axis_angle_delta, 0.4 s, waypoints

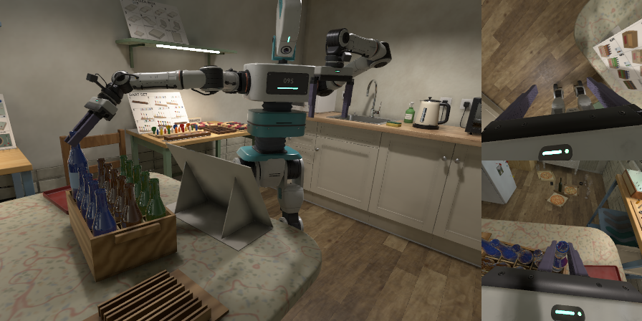R 373 -836 1033, 34 -61 -71, -87 -50 1, 28. L 439 37 1129, 0 0 -100, 0 -100 0, 128. Base. Camera 1362 -559 1250, -92 27 -28, 27 96 4

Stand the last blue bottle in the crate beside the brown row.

right position: -0.1 0.1 -8.2; rotation: 0.82 0.57 0.01 0.3; gripper: 0.0
left position: 0.0 0.0 0.0
base: 0.0 0.0 0.0
